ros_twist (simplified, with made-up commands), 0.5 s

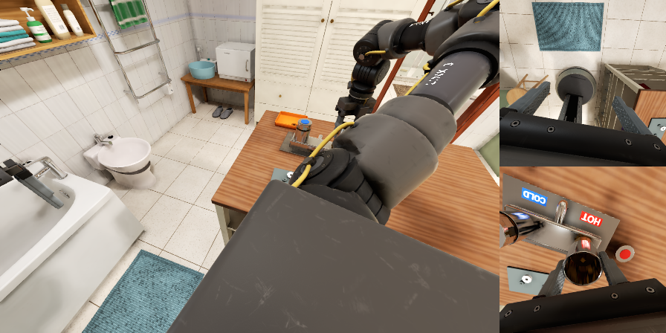R 89 -757 138, 0 0 -100, -76 -65 0, 57. L 457 10 285, 0 0 -100, 0 -100 0, 110. Base. Head -59 46. Camera 92 -69 543, 36 -60 -72, -86 -52 0

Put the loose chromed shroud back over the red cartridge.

right_twist: {linear: {x: -0.002, y: -0.002, z: -0.005}, angular: {x: 0.00, y: 0.00, z: 0.00}}
right_gripper: {position: 0.048}
left_twist: {linear: {x: 0.000, y: 0.000, z: 0.000}, angular: {x: 0.00, y: 0.00, z: 0.00}}
left_gripper: {position: 0.110}
cmd_vel: {linear: {x: 0.000, y: 0.000}, angular: {z: 0.000}}
head: {pan: 0.00, tilt: 0.00}
